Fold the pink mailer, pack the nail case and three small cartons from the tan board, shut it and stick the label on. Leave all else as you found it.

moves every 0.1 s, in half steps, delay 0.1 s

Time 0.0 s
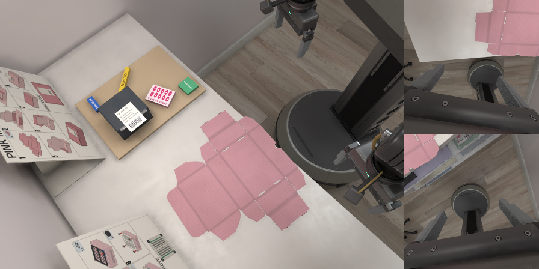C566 R547667391500600500459500591110e518583444 L570664286500600500459500591110e625582263

hold
R500496500 L500496500
R500490500e500490500 L500490500e500490500
R500480500e500480500 L500480500e500480500
R500470500e499470498 L500470500e500470500
R501462502e500462500 L501462502e500462500
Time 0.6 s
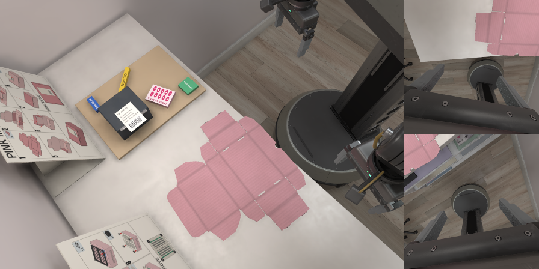C566 R547665391500600500459500591110e518581444 L570662286500600500459500591110e625580263

R500452500e501454502 L501452502e500454500
R502444499e503448503 L500444500e502450501
R502446499e503450503 L500446500e502450501
R501452502e501454502 L500450500e501454502
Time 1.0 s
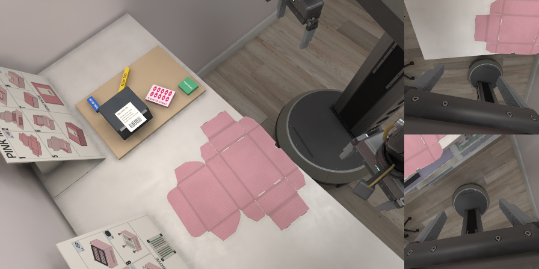C566 R547656391500600500459500591110e519572444 L570652286500600500459500591110e626571263

R501456502e500456500 L502456499e500456500
R500460500e499458498 L500460500e499458498
R500458500e499456498 L500458500e500458500
R500456500e500456500 L500454500e500456500
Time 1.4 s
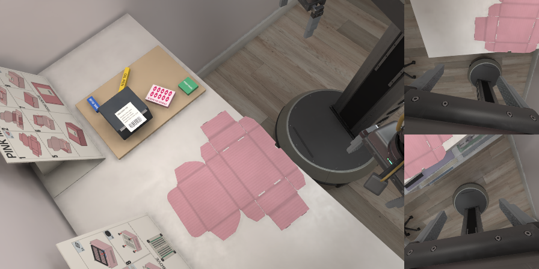C566 R547647391500600500459500591110e519563444 L570643286500600500459500591110e626562263

R500454500e500456500 L500454500e500456500
R500458500e500458500 L501458502e500458500
R500460500e500460500 L501460502e500458500
R500460500e500460500 L500460500e500458500
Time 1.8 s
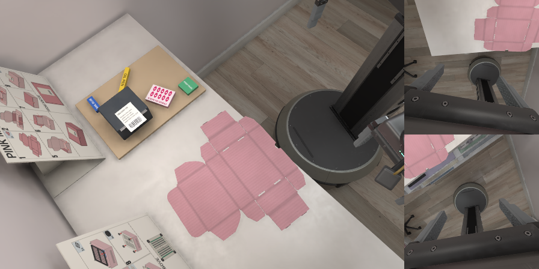C566 R547638391500600500459500591110e519554444 L570634286500600500459500591110e626553263

R500458500e500458500 L500460500e500458500
R501460502e500458500 L500460500e499460498
R501458502e500458500 L500458500e500458500
R500458500e498458501 L500456500e500458500
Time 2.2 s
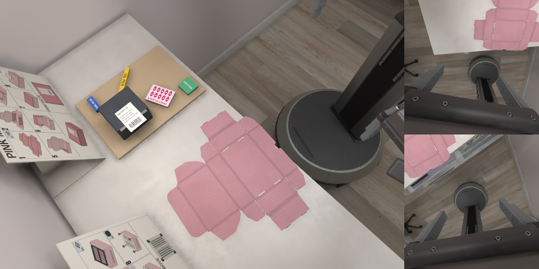C566 R547629391500600500459500591110e519544444 L570625286500600500459500591110e626543263

R500456500e500458500 L500456500e500456500
R500456500e500458500 L501458502e500458500
R500456500e500458500 L500458500e500458500
R500458500e500458500 L500458500e500458500
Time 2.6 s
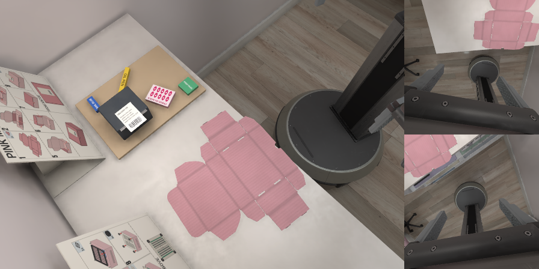C566 R547621391500600500459500591110e519537444 L570618286500600500459500591110e626536263

R500460500e500458500 L502458499e500458500
R500460500e499458498 L501458502e500458500
R500458500e499458498 L501458502e499458498
R502460501e498458499 L500460500e499458498
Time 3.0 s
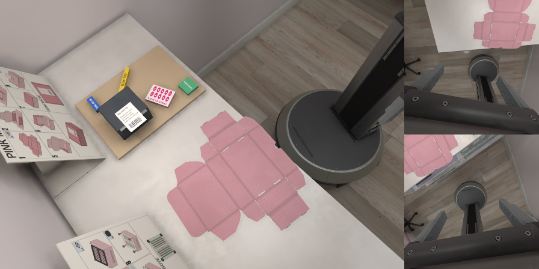C566 R547613391500600500459500591110e519529444 L570609286500600500459500591110e626528263

R501464502e497460497 L500464500e499458498
R500472500e497468497 L500472500e498466499
R500482500e498480499 L500482500e499478498
R500492500
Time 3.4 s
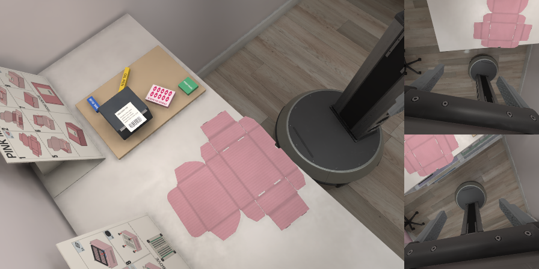C566 R547606391500600500459500591110e518521444 L570602286500600500459500591110e625520263

L500496500
hold
hold
hold
R495518487493512489493e491510515 L490520511497504511492
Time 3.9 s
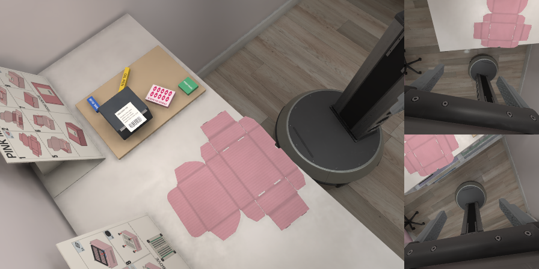C566 R547605391500600500459500591110e518520444 L570601286500600500459500591110e625519263

R489538474488528478486e476536527 L481544522493510522485
R485550467488552468500e465562532 L475558529493512527500
R483552465493568465493 L472558528491514527492
R483550467499578463500 L472556528491512527500
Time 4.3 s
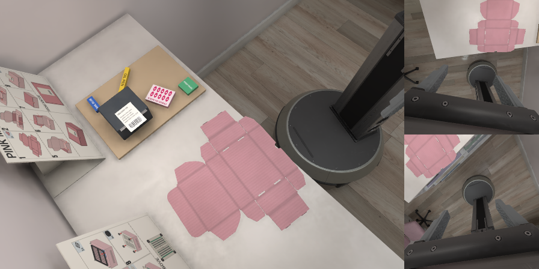C566 R546611387512599493477510597096e514526448 L567608289488599497464499593095e625523261

R485548467504578462493 L475556529493512529493
R489546466508576459500 L477554529493512529500
R489546466512572458493 L478554528493514529492
R488548468517570454500 L478554528491514529500
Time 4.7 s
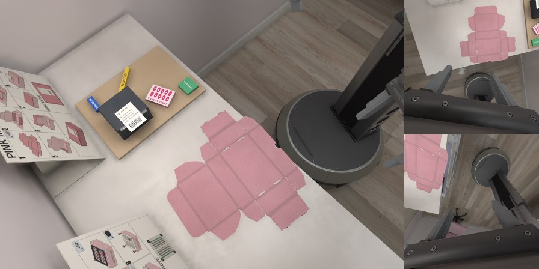C566 R542621380532593483533506594082e508543452 L561620295469595493472498596080e621531258

R486548469521570453493 L477556529491512529492
R484548469527568452500 L475556529491512527500
R485546467531564451493 L473554530493512527493e465566499
R485548467534560448500 L475552529493514529500e476576494
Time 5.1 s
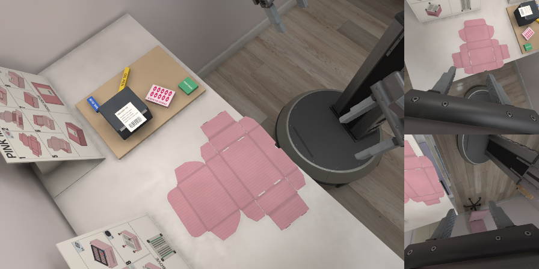C566 R539631373553581475573472563062e505563452 L556632302449586491482500598058e612545257

R485548467538558449491 L477554529493514529492e490594486
R486550469542554448500 L479554530493514529500
R486550471545550449491 L479552530493512529493
R488550476541544458500 L482544525494510524500
